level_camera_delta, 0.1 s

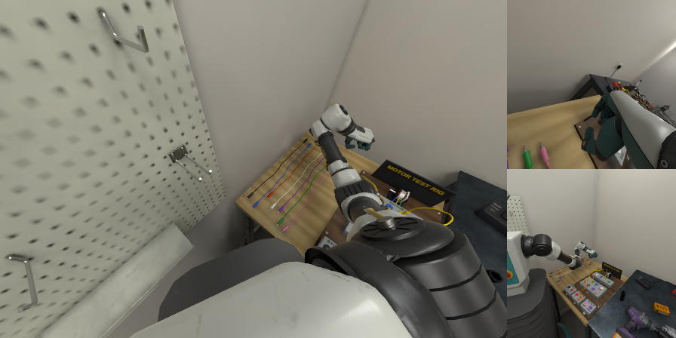R 450 538 505, 28 96 -7, 95 -29 -10, 10, tips 18 29 106, 18 65 108, 6 44 74, -10 40 66, -21 39 60. Base. Head -22 53. Camera 666, 0 81 59, 100 0 0

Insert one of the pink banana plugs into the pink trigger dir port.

R493526508516512504501t500500500i500500500m500500500r500500501l500500500 B500500500
